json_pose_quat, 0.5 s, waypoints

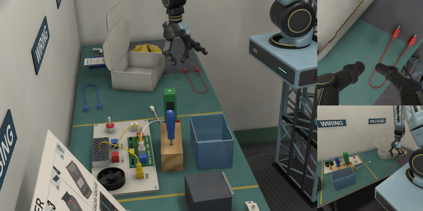R 414 -311 104, -2 7 -100, -98 -19 1, 21, tips 0 -23 175, 30 124 157, 0 21 178, -30 124 157. Base. Camera 1009 1406 893, -24 -84 -49, -95 30 -5
{"arm": {"position": [0.414, -0.311, 0.104], "rotation": [0.020, -0.772, 0.634, 0.030], "gripper": 0.021, "thumb": [0.000, -0.023, 0.175], "index": [0.030, 0.124, 0.157], "middle": [0.000, 0.021, 0.178], "ring": [-0.030, 0.124, 0.157]}, "base": [0.000, 0.000, 0.000]}

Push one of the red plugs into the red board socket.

{"arm": {"position": [0.357, -0.375, 0.077], "rotation": [0.003, -0.658, 0.753, 0.003], "index": [0.030, 0.124, 0.158], "ring": [-0.030, 0.124, 0.158]}}
